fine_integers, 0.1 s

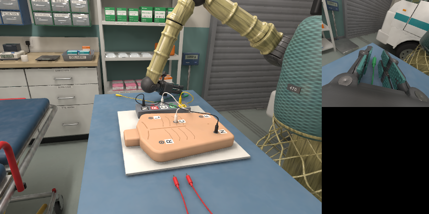R 511 -478 43, -89 -36 -29, -37 93 1, 27. Base. Camera 1009 591 435, -32 -86 -40, -94 33 3
51070,-47786,4262,3593,-18405,2588,2678,0,0,0

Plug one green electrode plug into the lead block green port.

50731,-47787,3819,3591,-18409,2590,2648,-1,1,0
